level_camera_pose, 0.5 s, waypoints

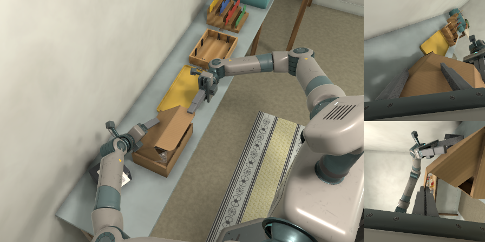R 33 1047 788, -45 -1 -89, 8 100 -5, 2. L -139 1137 768, 36 58 73, 64 -72 25, 93. Camera 1242, 0 82 58, 100 0 0
R508762447455499411508600495002 L465784442536558573564428525093

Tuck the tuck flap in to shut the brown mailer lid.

R508767447455500411470594515000 L465784442537558573565428525093
